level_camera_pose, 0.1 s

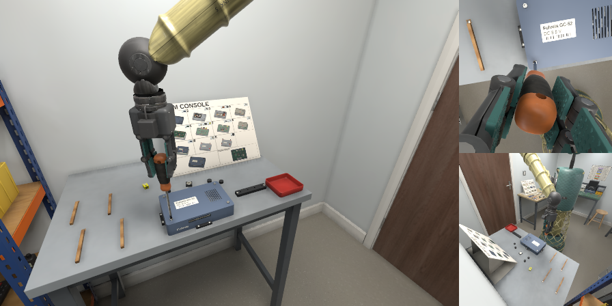R -161 255 443, 1 100 3, 100 -1 -2, 31. Base. Camera 472, 0 44 90, 100 -1 0
R460564361501600503600499498031 B500500500

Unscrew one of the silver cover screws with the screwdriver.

R460565361500600502589499545022
